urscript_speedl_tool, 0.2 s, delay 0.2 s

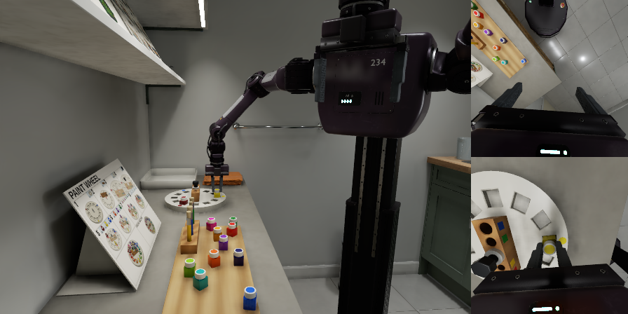R -86 409 1344, 0 100 -1, 99 0 10, 25. L 199 -16 493, 0 100 0, 78 0 -63, 110. Base. Camera 470, 0 18 98, 100 -1 0

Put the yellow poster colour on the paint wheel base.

speedl(in_tool([0.000, 0.000, -0.002, 0.00, 0.00, 0.00]), a=5) # right
rq_move(255) # right
speedl(in_tool([0.000, 0.002, 0.000, 0.00, 0.00, 0.00]), a=5) # left
rq_move(0) # left
set_base([0.000, 0.000, 0.00])
